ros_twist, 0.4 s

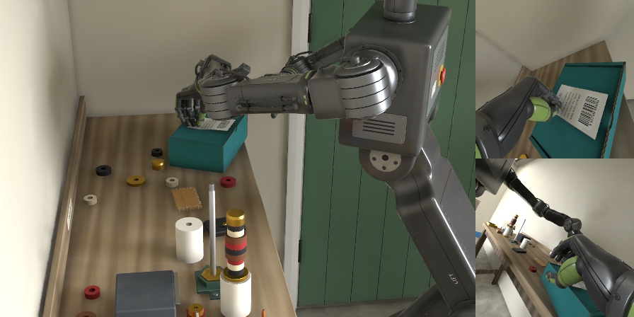R 382 -264 130, 2 78 -62, 21 61 77, 30, tips 15 24 124, 21 69 125, 4 69 125, -12 70 122, -28 72 109. L 564 -188 95, 7 -5 -100, -82 57 -8, 0, tips 14 -43 124, 21 -51 126, 4 -49 125, -13 -51 121, -27 -53 109. Base. Camera -233 1525 933, 33 -83 -45, -93 -37 0

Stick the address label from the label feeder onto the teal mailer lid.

right_twist: {linear: {x: 0.000, y: -0.001, z: -0.001}, angular: {x: 0.00, y: 0.00, z: 0.00}}
right_gripper: {position: 0.030}
right_thumb: {thumb_x: 0.000, thumb_y: 0.000, thumb_z: 0.000}
right_index: {index_x: 0.000, index_y: 0.000, index_z: 0.000}
right_middle: {middle_x: 0.000, middle_y: 0.000, middle_z: 0.000}
right_ring: {ring_x: 0.000, ring_y: 0.000, ring_z: 0.000}
right_little: {little_x: 0.000, little_y: 0.000, little_z: 0.000}
left_twist: {linear: {x: 0.015, y: -0.022, z: 0.031}, angular: {x: 0.00, y: -0.01, z: -0.02}}
left_gripper: {position: 0.000}
left_thumb: {thumb_x: 0.000, thumb_y: 0.000, thumb_z: 0.000}
left_index: {index_x: 0.000, index_y: 0.000, index_z: 0.000}
left_middle: {middle_x: 0.000, middle_y: 0.002, middle_z: -0.002}
left_ring: {ring_x: 0.000, ring_y: 0.000, ring_z: 0.000}
left_little: {little_x: 0.000, little_y: 0.000, little_z: 0.000}
cmd_vel: {linear: {x: 0.000, y: 0.000}, angular: {z: 0.000}}
